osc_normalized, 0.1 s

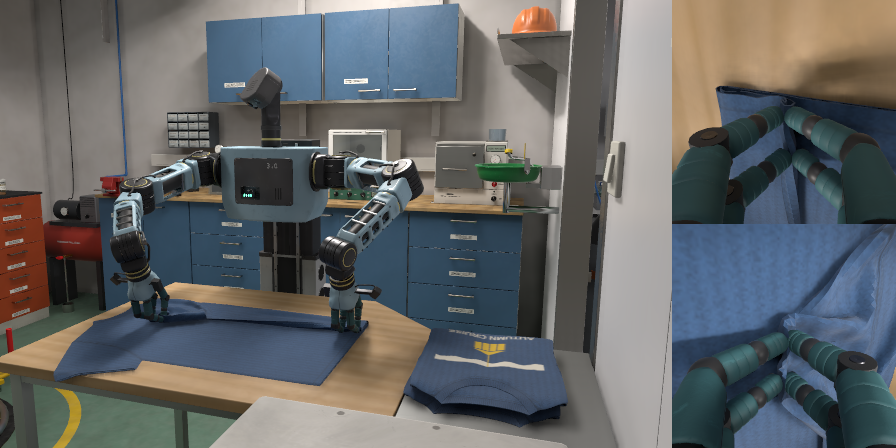R 490 -136 27, -42 0 -91, -91 0 42, 0, tips 18 -5 128, 19 8 132, -19 5 131, -19 -8 129. L 396 363 25, -41 0 -91, 91 0 -41, 0, tips 19 8 131, 19 -8 132, -19 -1 130, -19 14 130. Base. Camera 1672 752 493, -94 -31 -16, -32 95 0

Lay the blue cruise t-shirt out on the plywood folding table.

[0.007, 0.004, -0.001, 0.002, -0.012, -0.001, 0.80, 0.000, -0.088, 0.025, 0.000, 0.138, 0.044, 0.000, 0.138, 0.044, 0.000, -0.113, 0.038, 0.003, -0.001, 0.008, -0.002, -0.010, 0.000, 0.81, 0.000, 0.100, 0.024, 0.000, -0.138, 0.044, 0.000, -0.139, 0.037, 0.000, 0.112, 0.037, 0.000, 0.000, 0.000]
